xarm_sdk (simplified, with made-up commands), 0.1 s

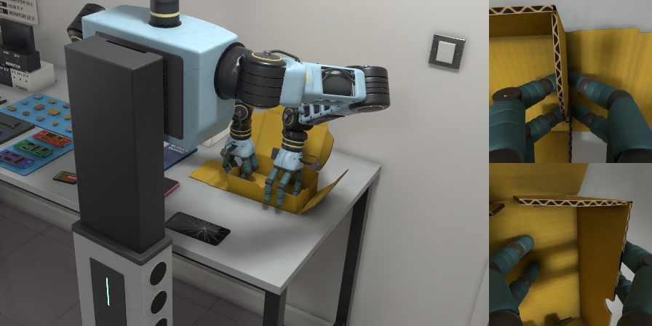R 348 -149 30, -29 -1 -96, -96 -4 29, 73, tips 18 -45 131, 19 44 131, -19 46 131, -19 -44 131. L 376 10 18, 1 0 -100, -4 100 0, 0, tips 18 2 129, 19 -11 128, -19 -7 125, -19 7 125. Base. Camera -972 -872 986, 73 47 -50, 56 -83 5
right.set_servo_cartesian([347.7, -148.9, 30.0, 163.1, -0.1, -87.7])
right.set_gripper_position(558)
right.move_thumb(18.2, -45.3, 130.6)
right.move_index(18.6, 44.2, 131.1)
right.move_middle(-18.6, 46.2, 131.3)
right.move_ring(-18.6, -43.8, 131.0)
left.set_servo_cartesian([375.6, 9.9, 18.0, -179.9, 0.5, -177.7])
left.set_gripper_position(0)
left.move_thumb(18.3, 2.3, 128.8)
left.move_index(18.6, -11.3, 128.1)
left.move_middle(-18.6, -6.8, 124.9)
left.move_ring(-18.6, 7.4, 124.9)
base.move(0.0, 0.0, 0.0)

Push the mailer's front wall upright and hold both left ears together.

right.set_servo_cartesian([348.3, -148.9, 24.9, 159.1, -0.4, -87.4])
right.set_gripper_position(602)
right.move_thumb(17.7, -51.4, 130.3)
right.move_index(18.6, 43.8, 131.5)
right.move_middle(-18.6, 42.9, 131.4)
right.move_ring(-18.6, -53.3, 131.0)
left.set_servo_cartesian([375.2, 10.1, 13.2, -179.9, 0.1, -177.7])
left.move_thumb(18.5, -10.3, 121.4)
left.move_index(18.6, 1.0, 122.7)
left.move_middle(-18.6, 0.1, 121.3)
left.move_ring(-18.6, 0.4, 122.3)
